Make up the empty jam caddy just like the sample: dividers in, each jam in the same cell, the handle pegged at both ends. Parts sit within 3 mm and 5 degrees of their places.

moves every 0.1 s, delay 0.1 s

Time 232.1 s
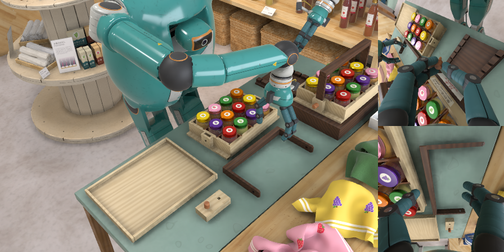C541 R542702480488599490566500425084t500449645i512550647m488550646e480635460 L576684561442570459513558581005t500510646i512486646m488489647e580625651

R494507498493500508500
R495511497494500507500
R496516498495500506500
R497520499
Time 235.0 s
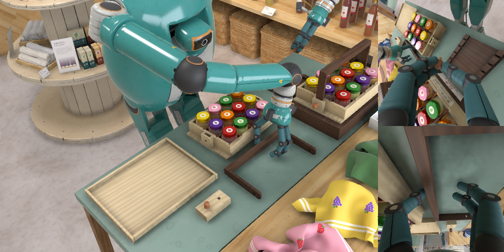C541 R538720479474594477566500425053t500464646i512538646m488530646e487643468 L576684561442570459513558581005t500510646i512486647m488489646e580625651

Rt500505500i500495500m500495500
Rt500505500i500495500m500495500
Rt500505500i500495500m500495500
Rt500505500i500495500m500495500
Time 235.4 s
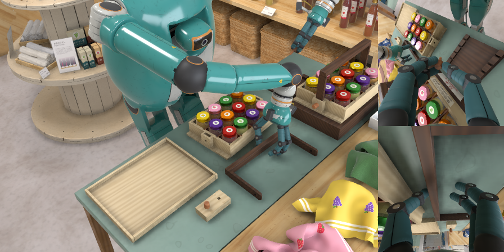C541 R538720479474594477566500425043t500469646i512535646m488524646e487643468 L576684561442570459513558581005t500510646i512486647m488489646e580625651

Rt500505500i500495500m500495500
Rt500506500i500495500m500495500
Rt500506500i500495500m500495500
Rt500506500i500495500m500495500
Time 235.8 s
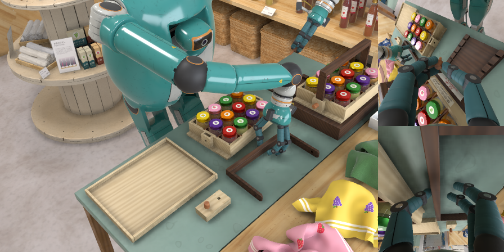C541 R538720479474594477566500425033t500475646i512531646m488519646e487643468 L576684561442570459513558581005t500510646i512486647m488489646e580625651

Rt500506500i500495500m500495500
Rt500506500i500495500m500495500
Rt500506499i500495500m500495500
Rt500506499i500495500m500495500
